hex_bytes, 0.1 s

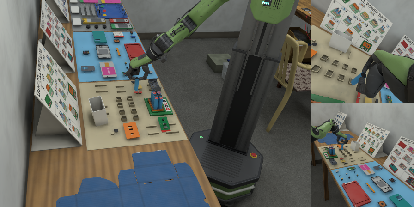R -6 802 1274, -2 100 2, -100 -2 -5, 5, tips 18 32 106, 18 60 108, 6 44 65, -10 41 57. Base. Camera 922, 6 59 81, 99 -10 0

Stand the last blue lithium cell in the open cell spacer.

8057387B68138167C3FFF80080080080080080080080D7EE800800800800800800
